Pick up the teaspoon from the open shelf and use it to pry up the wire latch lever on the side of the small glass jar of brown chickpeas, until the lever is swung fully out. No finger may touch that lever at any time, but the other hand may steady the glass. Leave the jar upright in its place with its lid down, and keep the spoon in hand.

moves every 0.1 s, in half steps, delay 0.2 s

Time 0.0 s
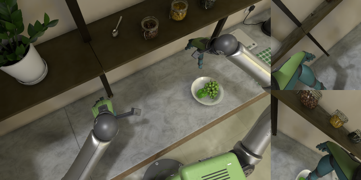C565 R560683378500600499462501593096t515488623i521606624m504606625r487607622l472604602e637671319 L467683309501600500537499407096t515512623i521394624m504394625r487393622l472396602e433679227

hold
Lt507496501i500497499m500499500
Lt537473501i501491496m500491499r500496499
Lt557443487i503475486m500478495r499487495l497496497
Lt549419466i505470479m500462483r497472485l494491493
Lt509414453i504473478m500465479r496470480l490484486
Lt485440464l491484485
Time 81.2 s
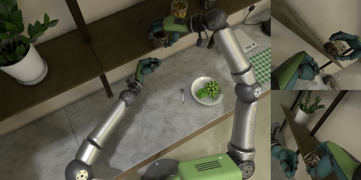C565 R518653380457590509414457528062t524512623i523587624m502590625r486588621l472585609e608677333 L517678370592503540540497408000t516458624i519448623m505462616r490457556l478458551e442679255

hold
hold
hold
hold
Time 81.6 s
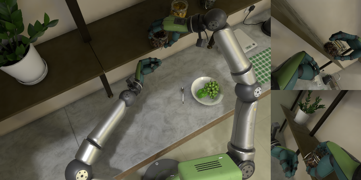C565 R518653380457590509414457528062t524512623i523587624m502590625r486588621l472585609e608677333 L517678370592503540540497408000t516458624i519448623m505462616r490457556l478458551e442679255

hold
hold
hold
hold
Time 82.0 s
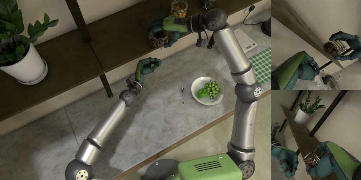C565 R518653380457590509414457528062t524512623i523587624m502590625r486588621l472585609e608677333 L517678370592503540540497408000t516458624i519448623m505462616r490457556l478458551e442679255

hold
hold
hold
hold
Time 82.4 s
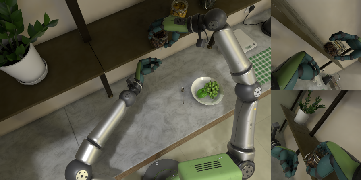C565 R518653380457590509414457528062t524512623i523587624m502590625r486588621l472585609e608677333 L517678370592503540540497408000t516458624i519448623m505462616r490457556l478458551e442679255

hold
hold
hold
hold
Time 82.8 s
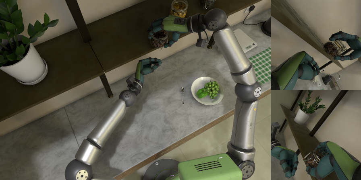C565 R518653380457590509414457528062t524512623i523587624m502590625r486588621l472585609e608677333 L517678370592503540540497408000t516458624i519448623m505462616r490457556l478458551e442679255

hold
hold
hold
hold
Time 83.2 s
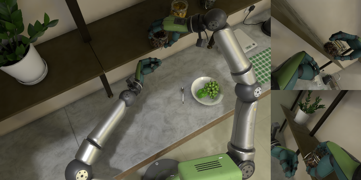C565 R518653380457590509414457528062t524512623i523587624m502590625r486588621l472585609e608677333 L517678370592503540540497408000t516458624i519448623m505462616r490457556l478458551e442679255

R493538517
R495530515
R498518512
R500508508
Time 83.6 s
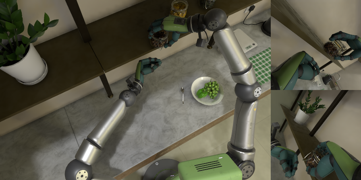C565 R518653380458590509414457528062t524512623i523587624m502590625r486588621l472585609e607677332 L517678370592503540540497408000t516458624i519448623m505462616r490457556l478458551e442679255

R501500506
R502496502
R500496500
hold
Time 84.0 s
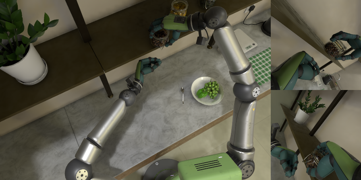C565 R519652381459591508414459529062t521509624i523582625m503588625r486586622l472583609e605676332 L517679370592503540540497408000t516458624i519448623m505462616r490457556l478458551e442679256

hold
hold
hold
hold
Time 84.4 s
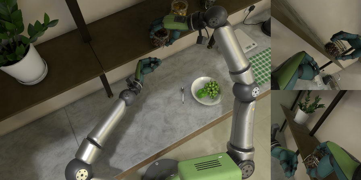C565 R519652381459591508414458529062t520508624i523582625m503587625r486586622l472583610e605676332 L517679370592503540540497408000t516458624i519448623m505462616r490457556l478458551e442679256

hold
R500500500t498541492i498480498m502486499l500501500
Rt496520500i498495502m501497501r501505501l501506499
Rt495492502i499515502m501512501r501515501l498516496
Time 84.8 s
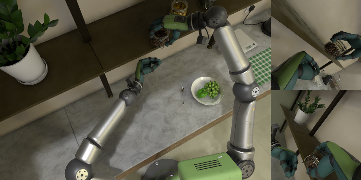C565 R519652381458591508414458529062t520508624i523581625m503587625r486586622l472583610e605676332 L517679370592503540540497408000t516458624i519448623m505462616r490457556l478458551e442679255

Rt496482499i499520500m501516500r501518500l500515495
Rt498478496i498517498m501518499r501515499l500512495
Rt499486496i499511497m500510499r500507499l501507496
Rt500495499i500505499m500503500
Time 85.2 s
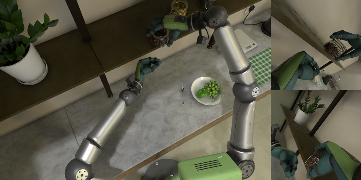C565 R519652381458591508414458528096t515492624i521602626m504603626r488605622l472599605e605676332 L517679370592503540540497408000t516458624i519448623m505462616r490457556l478458551e442679255

hold
Rm500499500
hold
Rt500501500
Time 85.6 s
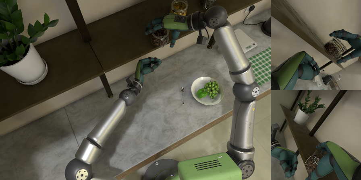C565 R519652381458591508414458528096t515487623i521606624m504606625r487607622l472602603e605676332 L517679370592503540540497408000t516458624i519448623m505462616r490457556l478458551e442679255

hold
hold
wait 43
R502492500 L498504491
R506484499 L495508483
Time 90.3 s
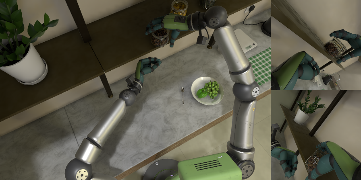C565 R519652381458591508414458528096t515488623i521606624m504606625r487607622l472603603e605676332 L517679370592503540540497408000t516458624i519448623m505462616r490457556l478458551e442679255

R513470494 L492512468
R526458491 L490518457498500498500
R550458483 L485524452493506493500
R573468477 L484528456486512485500
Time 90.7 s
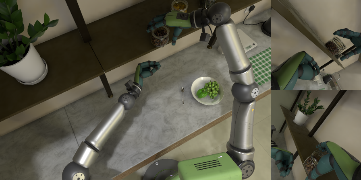C565 R522646380458591508414458528096t515488623i521606624m504606625r487607622l472603603e602673329 L516681364592503540540496409000t516458624i519448623m505462616r490457556l478458551e437682251

R595480473e584498496 L489528470482514478500
R597492471e596506496 L491522484480516478500
R597508471500498498500 L490522490478516476500
R591526472499498494500 L493518493478516476500
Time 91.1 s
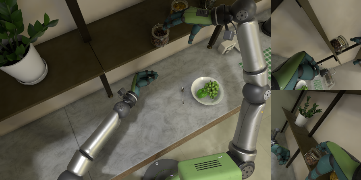C565 R541641374458590508414458529096t515488623i521606624m504606625r487607622l472603603e618673327 L513687356595493531529479407000t516458624i519448623m505462616r490457556l478458551e433684245

R578550476498496489500 L493522495478516476500
R567570480498494487500 L493520493478516476500
R562578483501494486500e575546500 L491520492478516478500e506492501
R563580481501494484500e572544495 L493520493480518476500e505496505
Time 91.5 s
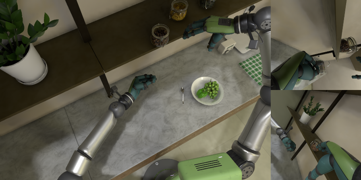C565 R559651369464593507411463526096t515488623i521606624m504606625r487607622l472603603e637681329 L511691354595479522512460409000t516458624i519448623m505462616r490457556l478458551e433684245

R556580482499492486500e562546495 L496520491480516476500e500504508
R547586488499492486500e556548496 L493520493478516476500e496508509
R533592498499494486500e547548499 L493520493480516478500
R517600505498494487500e538548501 L494520491480516478500
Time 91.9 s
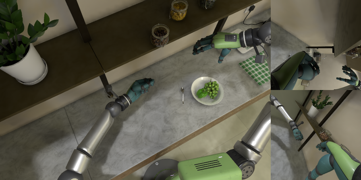C565 R571669365474596506406473521096t515488623i521606624m504606625r487607622l472603603e652692327 L510694352592464515492445417000t516458624i519448623m505462616r490457556l478458551e433684246

R508602510498494489500e533546500 L493520493478516476500e488524512
R506604509498494489500e529544499 L493520493478516476500e483536515
R506602509496494487500e525542499 L494520491480516476500
R506602509498494487500e523540498 L494520489480516476500
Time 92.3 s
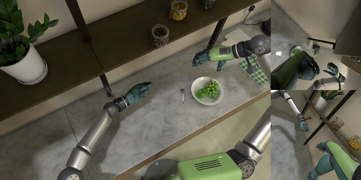C565 R575692366483598504403482517096t515488623i521606624m504606625r487607622l472603603e660703327 L508698350586450511472436428000t516458624i519448623m505462616r490457556l478458551e431689249

R507602507498494489500e523538496 L496520491480516476500e490530512
R507602507498494489500 L496518491480516476500e485538514
R506602509498494489500 L496518491482516478500e488532510
R506602509498494489500 L495514493485512483500
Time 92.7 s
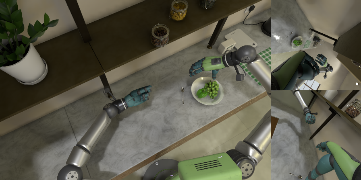C565 R577715368491600502401491513096t515488623i521606624m504606625r487607622l472603603e665711326 L507702348576436510452433443000t516458624i519448623m505462616r490457556l478458551e428696251

R506600511498496489500 L497510495490508488500
R503602517498496491500 L498506498493506493500
R498596530499496496500
R493594539500494498500e494518511
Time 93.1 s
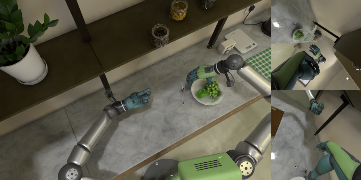C565 R578738371499600500400499509096t515488623i521606624m504606625r487607622l472603603e667718326 L506704347570430511441434453000t516458624i519448623m505462616r490457556l478458551e427699253

R489592547 L500500498
R487588548502496500500
R487592548
R487592548500496500500
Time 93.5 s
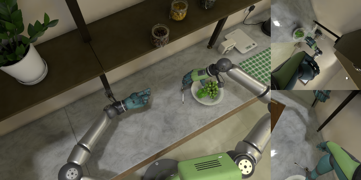C565 R576756379500600500400500506096t515488623i521606624m504606625r487607622l472603603e666722329 L506704347570430511441434453000t516458624i519448623m505462616r490457556l478458551e427699253

R489590549500496500500e471520525
R489590549502496500500
R490584545502496500500
R490582543
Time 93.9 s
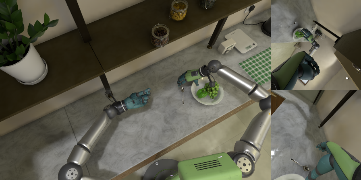C565 R573778391500600500400500503096t515488623i521606624m504606625r487607622l472603603e658728336 L506704347570430511441434453000t516458624i519448623m505462616r490457556l478458551e427699253

R491568535500498500500
R493552527
R494532519502498500500e482508511
R498520512
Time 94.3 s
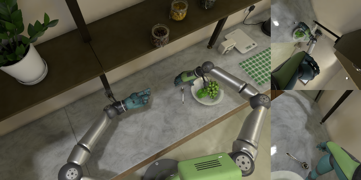C565 R572794399500600499400500501096t515488623i521606624m504606625r487607622l472603603e651735340 L506704347570430511441434453000t516458624i519448623m505462616r490457556l478458551e427699253

hold
R500502500
R500500500
hold
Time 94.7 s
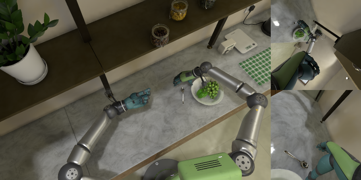C565 R571797400500600500400500500096t515488623i521606624m504606625r487607622l472603603e650735341 L506704347570430511441434453000t516458624i519448623m505462616r490457556l478458551e427699253

hold
hold
L500500498
L501498496
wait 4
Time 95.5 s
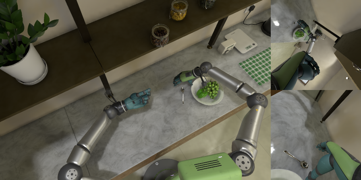C565 R571797400500600500400500500096t515488623i521606624m504606625r487607622l472603603e650735341 L506704346570430511441434453000t516458624i519448623m505462616r490457556l478458551e427699252

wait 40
Rr500495501l500501500
Ri501500501m501500500r500471499l501486505
Ri502500501m502500500r502440477l505455502
Rm502500500r503443451l507438477
Rr498470451l505455454
Rr500493471l501482459
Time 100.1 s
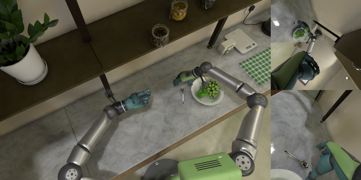C565 R571797400500600500400500500096t515488623i523606624m506606625r489547598l477556602e650735341 L506704346570430511441434453000t516458624i519448623m505462616r490457556l478458551e427699252

Rr501500490l500500479
Rr501500496l501500496
Rt500506501i500495501m500499500r501500497l501501497
Rt500513502i500489502m500493500
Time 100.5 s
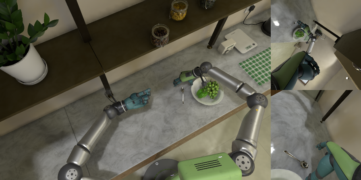C565 R571797400500600500400500500096t515488623i523606624m506606625r490540568l478538561e650735341 L506704346570430511441434453000t516458624i519448623m505462616r490457556l478458551e427699252

Rt500517501i500485501m500488500
Rt500514500i500488500m500488500
Rt500511500i500490500m500488500
Rt500509500i500489500m500488500
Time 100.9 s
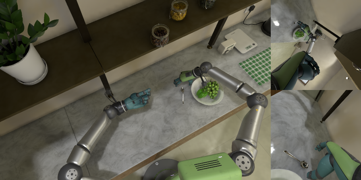C565 R571797400500600500400500500072t515505624i523590626m506595625r490540566l479539559e650735341 L506704346570430511441434453000t516458624i519448623m505462616r490457556l478458551e427699252

Rt500510500i500489500m500488500
Rt500507500i500496500m500489500
Ri500496500m500495500
Rt500499500i500499500m500499500
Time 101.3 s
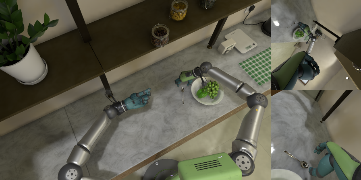C565 R571797400500600500400500500050t515515624i523579626m506582625r490540566l479539559e650735341 L506704346570430511441434453000t516458624i519448623m505462616r490457556l478458551e427699252

Rt500507499i500494499m500497499r500500499l500500499
Rt499500500i500499500m500499500r499500500l500500501
Rt500506499i500496499m500496499r500500499l500500499
Rt500497500i500501500m501500500r500500501l500500501
hold
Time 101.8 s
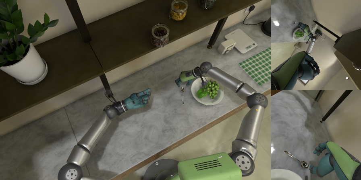C565 R571797400500600500400500500039t515521624i523574625m506575625r490540565l478539559e650735341 L506704346570430511441434453000t516458624i519448623m505462616r490457556l478458551e427699252

hold
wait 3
R500506500
R500512500500502500500
R502520498
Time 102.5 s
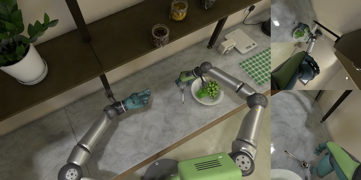C565 R571797400500600500400500500044t515517624i523576625m507576625r490540566l478539560e650735341 L506704346570430511441434453000t516458624i519448623m505462616r490457556l478458551e427699252

R505526497500502500500
R506528499500504500500
R506530499500504500500
R504530499500504500500
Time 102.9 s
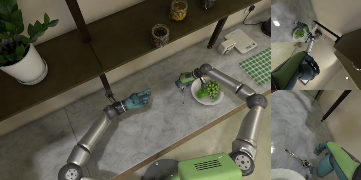C565 R572802400500600500400500502044t515517624i523576625m507576625r490540566l478539560e650738341 L506704346570430511441434453000t516458624i519448623m505462616r490457556l478458551e427699252

R504528499500504500500
R504524499
R502518498500502500500
R500508500
